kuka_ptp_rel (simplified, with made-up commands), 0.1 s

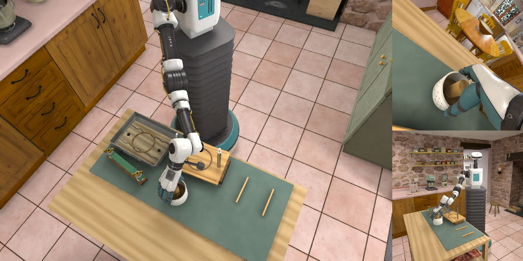R joints 49 18 33 -17 -58 55, 607 -506 71, 0 1 -100, 50 -87 -1, 96, tips 15 -10 123, 21 105 124, 4 102 125, -13 99 122, -27 99 105. Torso joints 448. Base. Camera 1008 -579 1167, -47 23 -85, 52 86 -5

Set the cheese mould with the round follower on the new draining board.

PTP_REL {A1 -0.34, A2 0.03, A3 1.02, A4 0.22, A5 -0.68, A6 -0.21}
GRIP(83.7)
